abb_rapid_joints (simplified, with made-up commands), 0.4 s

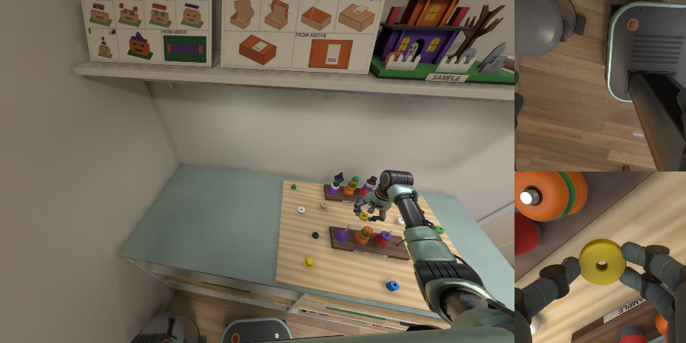R joints 21 36 71 33 -95 -54, 501 -503 937, 1 0 -100, 74 68 0, 31, tips 0 -24 145, 12 24 146, -12 23 146. L joints -52 4 121 2 -70 92, 125 249 806, 0 0 -100, -1 -100 0, 126, tips 0 75 145, 12 -74 147, -12 -74 147. Torso joints 850. Base. Camera 133 -6 1614, 70 -4 -71, -5 -100 0
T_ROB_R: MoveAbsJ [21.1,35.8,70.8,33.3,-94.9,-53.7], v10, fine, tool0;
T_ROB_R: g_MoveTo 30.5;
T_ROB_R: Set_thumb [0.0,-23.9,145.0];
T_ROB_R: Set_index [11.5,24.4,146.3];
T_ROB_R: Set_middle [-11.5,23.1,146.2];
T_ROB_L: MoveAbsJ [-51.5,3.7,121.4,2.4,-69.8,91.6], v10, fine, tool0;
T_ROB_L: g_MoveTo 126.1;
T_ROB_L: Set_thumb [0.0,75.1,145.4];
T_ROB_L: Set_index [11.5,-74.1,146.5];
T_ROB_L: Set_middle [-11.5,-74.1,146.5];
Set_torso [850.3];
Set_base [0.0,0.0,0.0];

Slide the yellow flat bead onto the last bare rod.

T_ROB_R: MoveAbsJ [13.3,51.1,74.4,49.2,-93.3,-46.7], v300, fine, tool0;
T_ROB_R: g_MoveTo 16.1;
T_ROB_R: Set_thumb [0.0,-12.9,142.0];
T_ROB_R: Set_index [11.5,13.4,144.4];
T_ROB_R: Set_middle [-11.5,15.6,144.2];
Set_base [-0.1,0.0,0.0];
